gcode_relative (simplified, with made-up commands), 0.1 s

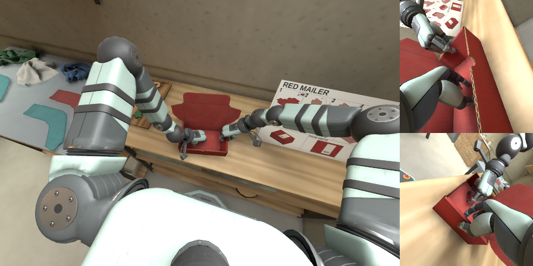R 439 -13 831, 0 -2 -100, -22 98 -1, 0, tips 13 35 103, 17 56 104, 5 38 53, -8 37 47. L 397 114 795, 9 6 -99, -62 78 -1, 15, tips 12 -20 104, 12 -59 106, 6 -36 62, -8 -34 55. Base. Head 18 62. Camera 113 21 1462, 45 14 -88, 30 -95 0

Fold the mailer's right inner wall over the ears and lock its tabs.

T1 G91 G1 X0.3 Y-0.1 Z0.1 A2.6 B0.6 C0.1 S0.3
T2 G91 G1 X0.1 Y-0.4 Z0.0 A0.0 B0.0 C0.0 S0.3
T2 M100 (index) 0.0 -0.6 -1.0
